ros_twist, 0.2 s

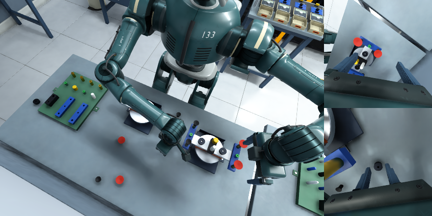R 434 86 42, 0 -1 -100, 97 -25 0, 41. L 407 346 216, -1 1 -100, 94 33 -1, 110. Base. Camera 629 108 757, -44 -15 -89, -43 90 6

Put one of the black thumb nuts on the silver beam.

right_twist: {linear: {x: -0.001, y: -0.005, z: -0.015}, angular: {x: 0.00, y: 0.00, z: 0.00}}
right_gripper: {position: 0.041}
left_twist: {linear: {x: 0.000, y: 0.000, z: 0.000}, angular: {x: 0.00, y: 0.00, z: 0.00}}
left_gripper: {position: 0.110}
cmd_vel: {linear: {x: 0.000, y: 0.000}, angular: {z: 0.00}}
